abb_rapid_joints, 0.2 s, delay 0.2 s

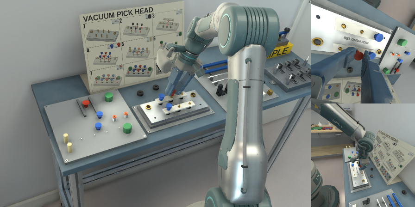R joints 26 32 94 20 64 -33, 554 -169 67, 0 33 -94, 6 94 33, 21. Torso joints 104. Camera -151 403 824, 60 -44 -67, -51 -86 11
MoveAbsJ [25.6,32.2,93.8,19.5,63.6,-32.6], vmax, fine, tool0;
g_MoveTo 20.8;
Set_torso [104.4];

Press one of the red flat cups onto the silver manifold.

MoveAbsJ [25.6,33.3,94.3,19.8,62.0,-33.3], vmax, fine, tool0;
g_MoveTo 11.1;
